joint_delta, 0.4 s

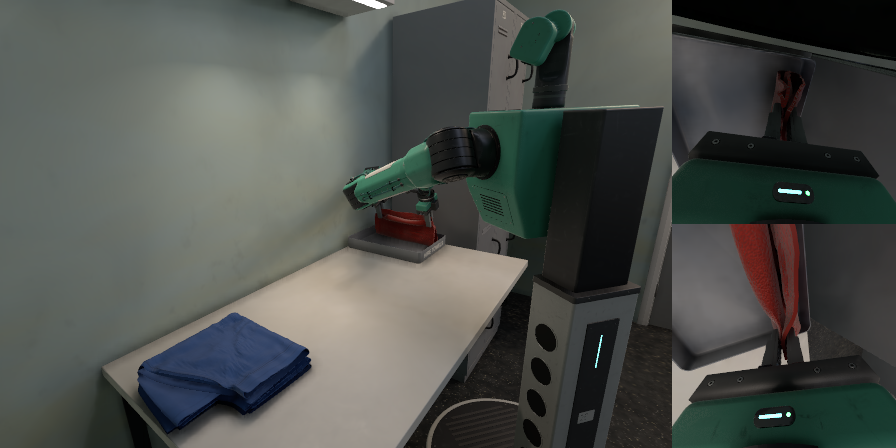R joints 86 5 -108 81 -106 84 43, 609 26 119, 19 -25 -95, 58 -75 31, 9. L joints 65 22 -61 57 68 -75 65, 799 178 124, 20 -25 -95, 58 -75 32, 9. Torso joints 711. Base. Camera -739 725 572, 94 -20 -29, -22 -97 -4

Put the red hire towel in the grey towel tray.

R492456476493473522544496 L453551524566508546496496 B500500500
